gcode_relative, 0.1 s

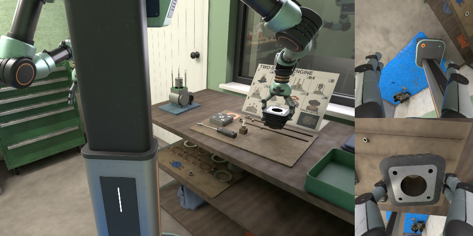R 350 -593 120, 0 0 -100, -54 -84 0, 96, tips 0 -57 145, 12 55 146, -12 55 147. L 276 254 202, 0 0 -100, 0 -100 0, 126, tips 0 75 145, 12 -74 147, -12 -74 147. Base. Camera -686 -238 540, 91 9 -40, 9 -100 -2

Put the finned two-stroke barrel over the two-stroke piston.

T1 G91 G1 X10.6 Y7.4 Z18.7 A-0.2 B-0.1 C4.9 S80.6
T2 G91 G1 X0.1 Y0.3 Z-0.1
